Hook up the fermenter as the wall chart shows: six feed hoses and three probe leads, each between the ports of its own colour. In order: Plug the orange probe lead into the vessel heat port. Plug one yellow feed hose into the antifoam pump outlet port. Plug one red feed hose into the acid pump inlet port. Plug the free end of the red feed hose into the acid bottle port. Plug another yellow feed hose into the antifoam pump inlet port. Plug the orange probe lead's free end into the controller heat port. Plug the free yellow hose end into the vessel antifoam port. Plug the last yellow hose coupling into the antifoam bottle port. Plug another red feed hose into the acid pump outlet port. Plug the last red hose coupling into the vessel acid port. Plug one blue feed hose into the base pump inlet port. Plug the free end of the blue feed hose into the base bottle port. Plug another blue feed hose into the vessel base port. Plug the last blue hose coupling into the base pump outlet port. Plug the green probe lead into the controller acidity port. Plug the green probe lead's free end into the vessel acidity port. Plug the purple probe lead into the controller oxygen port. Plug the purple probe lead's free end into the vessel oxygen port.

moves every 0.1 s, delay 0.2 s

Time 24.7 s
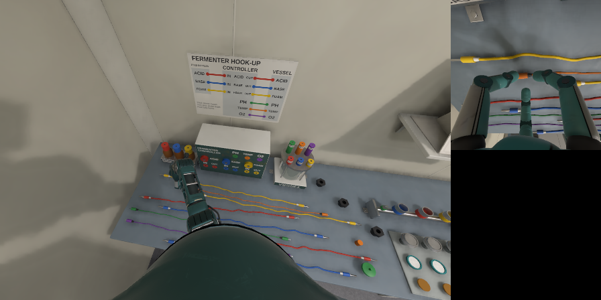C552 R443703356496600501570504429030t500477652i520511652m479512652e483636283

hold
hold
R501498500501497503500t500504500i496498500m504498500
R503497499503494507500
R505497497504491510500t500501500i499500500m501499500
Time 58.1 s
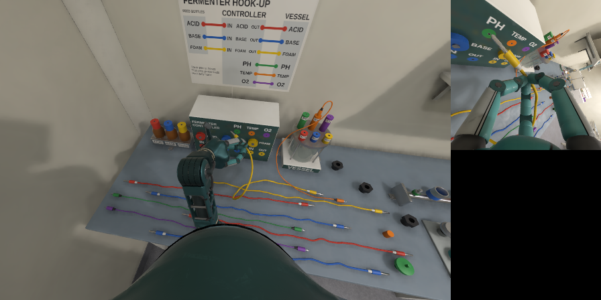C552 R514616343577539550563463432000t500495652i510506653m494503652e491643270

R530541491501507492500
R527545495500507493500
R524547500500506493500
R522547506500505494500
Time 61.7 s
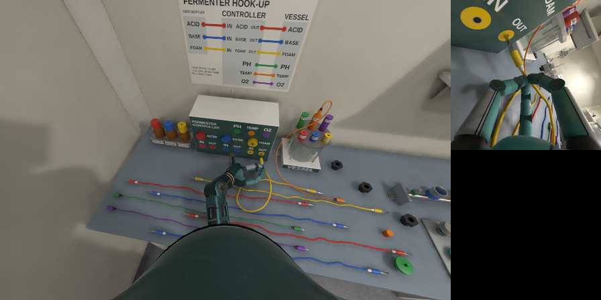C552 R539659347594515530534452419000t500495652i510506653m494503652e498648251

R499500503
R498499499
R497499495
R499500493
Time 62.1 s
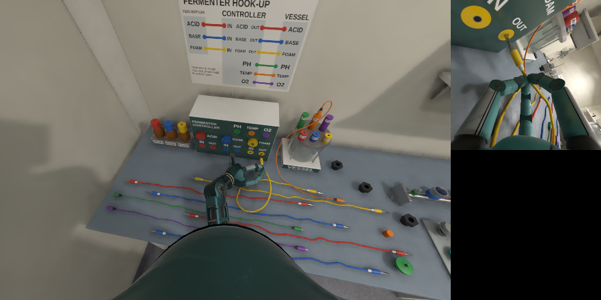C552 R539659346594515531534452419000t500495652i510506653m494503652e498648250

R508499493
R515498494
R512498497
R504499499
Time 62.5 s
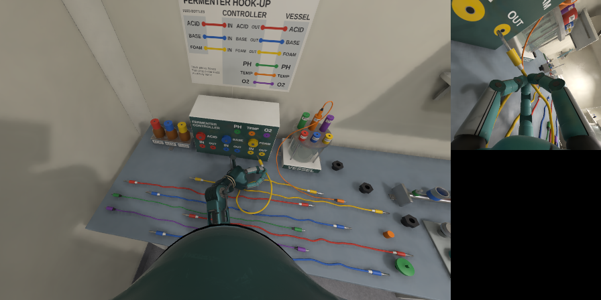C552 R541658343594515531535452419000t500495652i510506653m494503652e499648245

hold
hold
hold
R500500501
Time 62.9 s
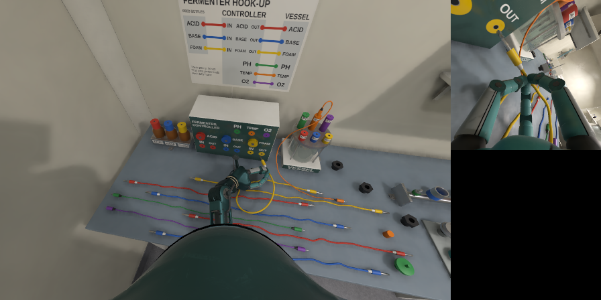C552 R542658343594515531535452419000t500495652i510506653m494503652e499648245

R501500503
R505501505
R508503506
R507503505
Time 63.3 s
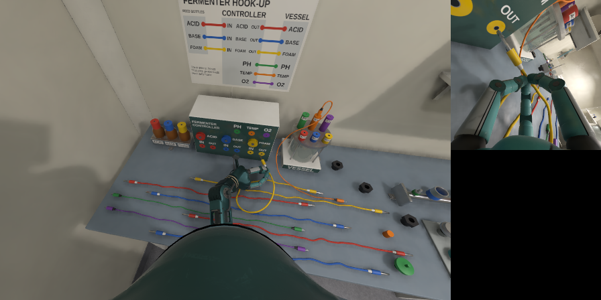C552 R543658343594515531535452419000t500495652i510506653m494503652e499648245

R505503504
R504502503
R505502503
R505503503
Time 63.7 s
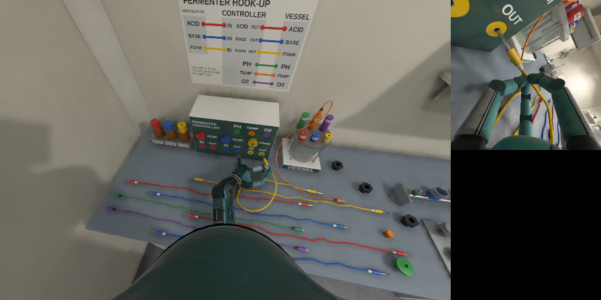C552 R546659346594515531535452419000t500495652i510506653m494503652e499648247

R504502503
R500500503
R497498503
R493498501
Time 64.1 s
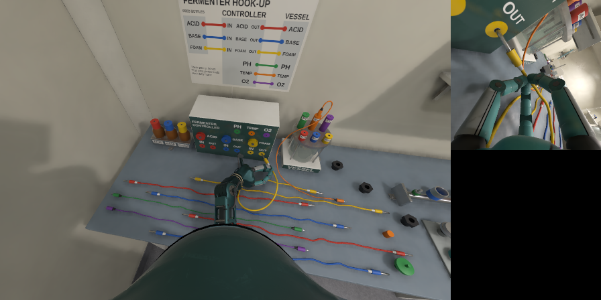C552 R547660347594515531535452419000t500495652i510506653m494503652e499648248

R490498499
R489499499
R490499501
R490499501
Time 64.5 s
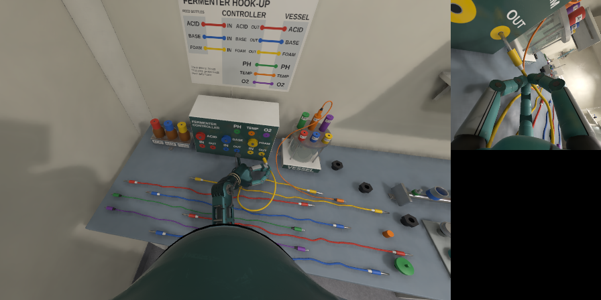C552 R545660347594515531535452419000t500495652i510506653m494503652e499648249

R491498502
R492498503
R492499504
R495500502
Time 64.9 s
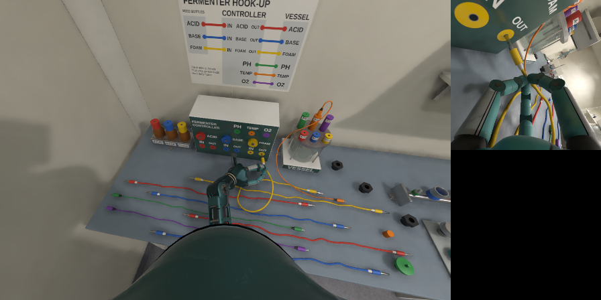C552 R540659347594515531534452419000t500495652i510506653m494503652e499648249

hold
hold
hold
R501500505t500524484i471483476m529483475
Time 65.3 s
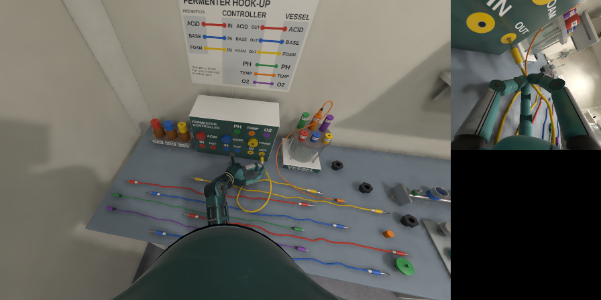C552 R539659347594515531534452419000t500495652i510506653m494503652e498648250

R501500508t500525483i469482474m531482473
R500499510t500526482i469482473m531482472
R499498512500499500500
R499498514501495500500
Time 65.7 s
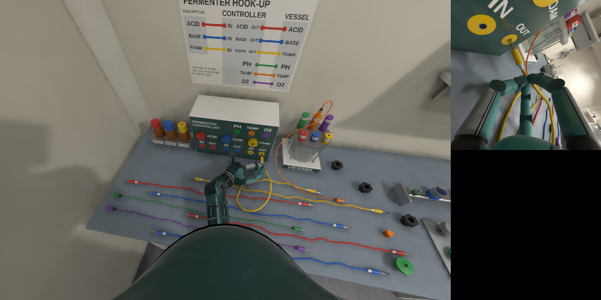C552 R539659349594515531534452419000t500495652i509505653m494503652e498647251

R499499513502490500500
R500498511502489500500
R501497512502490500500i469482473
R499498514502490499500
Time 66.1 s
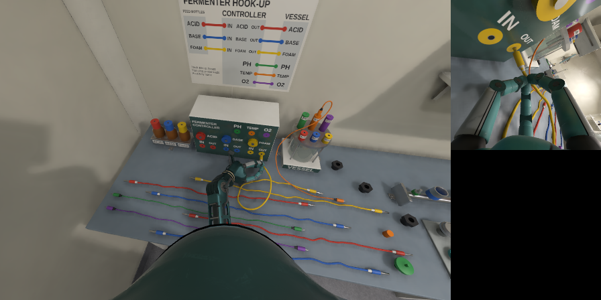C552 R538659352591515538541453422000t500495652i509505653m494503652e498647252

R496499516502491499500
R496497517502494499500
R496495518501496499500
R495494519501496499500
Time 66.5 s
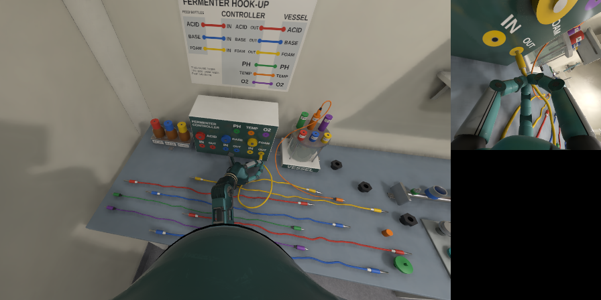C552 R538659354587514547548454425000t500496652i509505652m494504653e499648249

R496494519t500525483m532481471
R497496518
R499499513
R497497514
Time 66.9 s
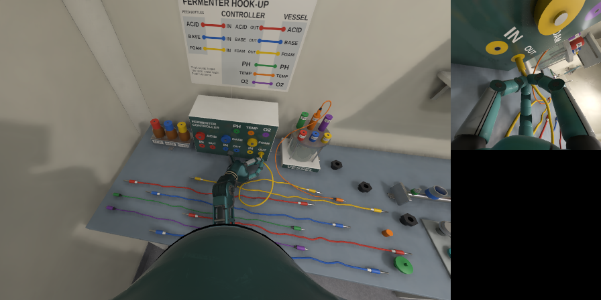C552 R538658357586514550550454427000t500496651i509505652m494504653e498648250

R495496515501498500500
hold
R494497514
hold
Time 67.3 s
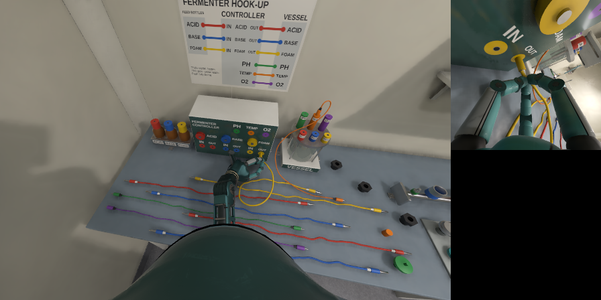C552 R539659358586514549549454426000t500496651i508505652m494504653e498648252

hold
R497498506t500521485i473484477m529483475
R499500499t500507494i486492489m514492488
R499500500t500490499i503502498m496502497
R498499502t500484501i509505500m489506500
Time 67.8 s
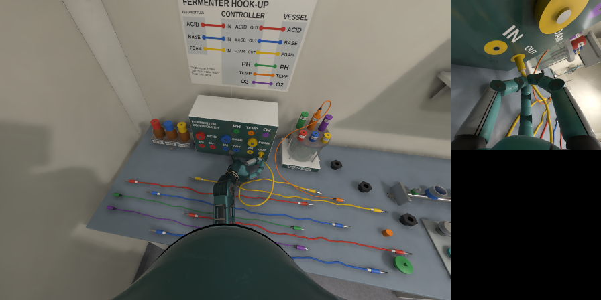C552 R539659357586514549550454426000t500496651i508505652m494504653e498648250

R496498501t500482502i510506501m488507501
R494498499t500485503i509505502m490506502
R490499496t500496501i503502501m493504501
R486497495t500501501m497502501
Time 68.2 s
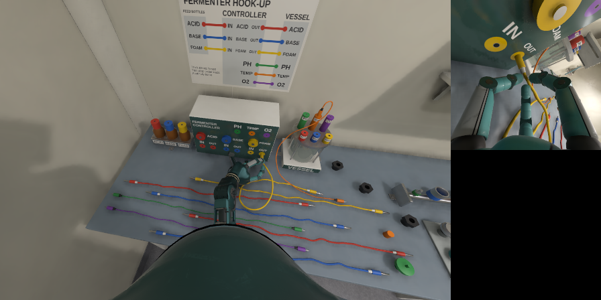C552 R539658354585513551551454427019t500482652i515509651m485509652e499648247

R484497494t500503500i499499500m501499500
R485498494m503498500
R491499496
R497499499
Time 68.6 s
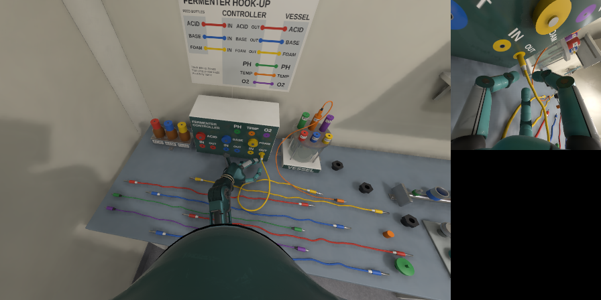C552 R534657353585513551551454427029t500478653i519511652m479512653e499648245

hold
R500500500
R499499500t500497500i502501500m498501500
R494491501499502504500
R488482501498503509500t500498500m498501500
